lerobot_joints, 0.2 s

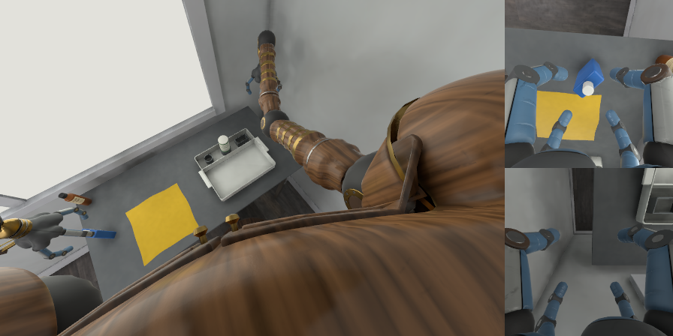R joints -1 48 23 59 -18 -104 -79, 836 -371 208, 0 0 -100, 50 86 0, 134, tips 0 -77 179, 77 0 179, 0 77 179, -77 0 179. L joints 107 74 -108 108 69 -78 -111, 399 661 177, 0 -1 -100, 45 89 -1, 103, tips 0 61 179, 61 0 179, 0 -62 179, -62 0 179. Torso joints 521. Base. Camera 92 -18 942, 38 -15 -91, -36 -93 0
{"right_j1.pos": -1.2, "right_j2.pos": 48.5, "right_j3.pos": 23.5, "right_j4.pos": 58.8, "right_j5.pos": -17.8, "right_j6.pos": -103.9, "right_j7.pos": -79.0, "right_grip.pos": 69, "right_thumb_x.pos": 0.0, "right_thumb_y.pos": -77.3, "right_thumb_z.pos": 178.6, "right_index_x.pos": 76.6, "right_index_y.pos": 0.0, "right_index_z.pos": 179.0, "right_middle_x.pos": 0.0, "right_middle_y.pos": 76.7, "right_middle_z.pos": 179.0, "right_ring_x.pos": -76.7, "right_ring_y.pos": 0.0, "right_ring_z.pos": 179.0, "left_j1.pos": 107.1, "left_j2.pos": 73.9, "left_j3.pos": -108.4, "left_j4.pos": 107.6, "left_j5.pos": 69.0, "left_j6.pos": -78.0, "left_j7.pos": -111.3, "left_grip.pos": 53, "left_thumb_x.pos": 0.0, "left_thumb_y.pos": 61.2, "left_thumb_z.pos": 178.6, "left_index_x.pos": 61.4, "left_index_y.pos": 0.3, "left_index_z.pos": 178.9, "left_middle_x.pos": -0.1, "left_middle_y.pos": -61.5, "left_middle_z.pos": 178.7, "left_ring_x.pos": -61.8, "left_ring_y.pos": 0.3, "left_ring_z.pos": 179.0, "t1.pos": 520.7, "forward.pos": 0.0, "left.pos": 0.0, "turn_left.pos": 0.0}

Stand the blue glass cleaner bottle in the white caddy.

{"right_j1.pos": -1.2, "right_j2.pos": 48.5, "right_j3.pos": 23.5, "right_j4.pos": 58.7, "right_j5.pos": -17.9, "right_j6.pos": -104.0, "right_j7.pos": -79.0, "right_grip.pos": 69, "right_thumb_x.pos": 0.0, "right_thumb_y.pos": -76.8, "right_thumb_z.pos": 178.3, "right_index_x.pos": 76.9, "right_index_y.pos": 0.0, "right_index_z.pos": 178.5, "right_middle_x.pos": 0.0, "right_middle_y.pos": 77.0, "right_middle_z.pos": 178.5, "right_ring_x.pos": -77.0, "right_ring_y.pos": 0.0, "right_ring_z.pos": 178.5, "left_j1.pos": 106.4, "left_j2.pos": 74.3, "left_j3.pos": -110.5, "left_j4.pos": 106.5, "left_j5.pos": 68.9, "left_j6.pos": -75.6, "left_j7.pos": -110.9, "left_grip.pos": 48, "left_thumb_x.pos": 0.0, "left_thumb_y.pos": 57.2, "left_thumb_z.pos": 178.6, "left_index_x.pos": 56.4, "left_index_y.pos": 0.3, "left_index_z.pos": 178.9, "left_middle_x.pos": -0.1, "left_middle_y.pos": -56.5, "left_middle_z.pos": 178.7, "left_ring_x.pos": -56.8, "left_ring_y.pos": 0.3, "left_ring_z.pos": 179.0, "t1.pos": 519.9, "forward.pos": 0.1, "left.pos": 0.2, "turn_left.pos": 0.0}
